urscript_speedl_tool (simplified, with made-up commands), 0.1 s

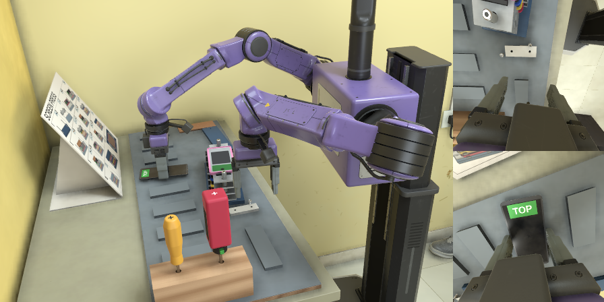R -229 629 1168, 0 100 0, -11 0 99, 65. L 36 557 906, 0 100 0, 100 0 9, 77. Base. Camera 662, -3 45 89, 100 6 0

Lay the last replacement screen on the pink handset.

right: speedl(in_tool([0.000, 0.000, -0.015, 0.00, 0.00, 0.00]), a=5)
right: rq_move(87)
left: speedl(in_tool([0.000, 0.000, 0.000, 0.00, 0.00, 0.00]), a=5)
left: rq_move(45)
set_base([0.000, 0.000, 0.00])
